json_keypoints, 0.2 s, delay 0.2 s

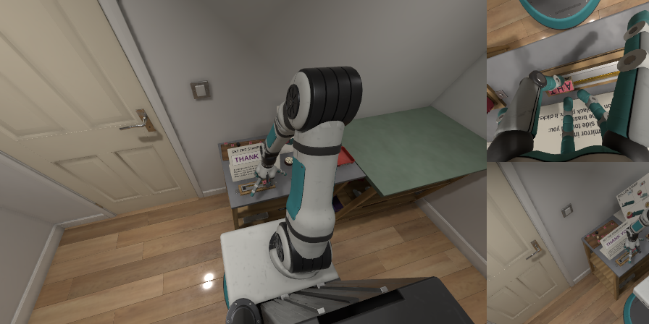R 428 -49 52, -2 -2 -100, 94 34 -3, 32, tips 0 -23 147, 110 -36 132, 15 21 148, -14 20 147, -111 -36 131. Base. Camera 14 170 818, 59 -14 -80, -23 -97 0
{"arm": {"points": [430.8, -46.6, 171.5, 403.5, -57.6, 52.3, 452.4, -39.6, 50.8], "thumb": [0.0, -22.7, 146.6], "index": [110.1, -35.5, 131.6], "middle": [14.7, 20.9, 148.0], "ring": [-13.7, 19.6, 147.1], "little": [-110.9, -36.1, 130.8]}, "base": [0.0, 0.0, 0.000]}

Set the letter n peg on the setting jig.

{"arm": {"points": [475.9, -58.8, 246.6, 450.9, -64.9, 127.3, 494.9, -56.1, 126.1], "thumb": [0.0, -20.0, 146.1], "index": [110.6, -35.9, 131.5], "middle": [11.8, 16.3, 146.0], "ring": [-13.1, 17.2, 146.2], "little": [-109.2, -35.3, 132.5]}}
